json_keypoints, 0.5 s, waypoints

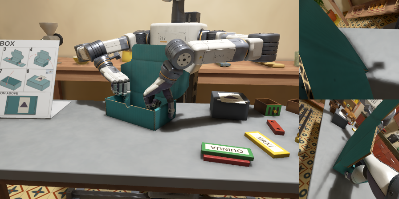R 539 -23 41, 1 9 -100, 10 99 9, 0, tips 16 38 123, 16 58 124, 7 46 62, -11 43 56, -22 42 51. L 562 162 24, 2 19 -98, 11 98 19, 37, tips 15 -10 124, 15 -80 125, 6 -43 74, -10 -40 66, -22 -39 60. Base. Camera 1151 444 287, -83 -46 -31, -49 87 1
{"right": {"points": [537.3, -33.7, 160.7, 537.8, -32.5, 40.3, 539.9, -12.7, 42.2], "thumb": [15.6, 37.7, 122.7], "index": [16.2, 57.7, 124.0], "middle": [6.6, 45.7, 61.6], "ring": [-10.5, 43.1, 55.6], "little": [-21.7, 41.6, 50.9]}, "left": {"points": [559.7, 140.0, 142.3, 565.2, 190.2, 29.8, 558.9, 134.6, 19.1], "thumb": [14.8, -9.9, 124.2], "index": [14.7, -80.4, 125.3], "middle": [6.5, -43.4, 74.4], "ring": [-9.8, -39.9, 65.9], "little": [-21.5, -38.7, 59.9]}, "base": [0.0, 0.0, 0.000]}

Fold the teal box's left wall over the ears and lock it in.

{"right": {"points": [538.4, -34.0, 151.5, 537.8, -33.4, 31.1, 539.9, -13.6, 32.9], "thumb": [15.9, 43.3, 121.2], "index": [17.0, 51.8, 122.1], "middle": [6.5, 45.3, 62.5], "ring": [-9.9, 42.7, 56.0], "little": [-21.2, 41.5, 50.9]}, "left": {"points": [560.7, 137.7, 128.7, 564.9, 179.2, 14.6, 560.6, 141.9, 7.3], "thumb": [15.3, -24.7, 122.8], "index": [16.0, -67.6, 123.9], "middle": [6.5, -43.4, 71.4], "ring": [-9.8, -39.9, 62.8], "little": [-20.5, -38.7, 56.9]}}
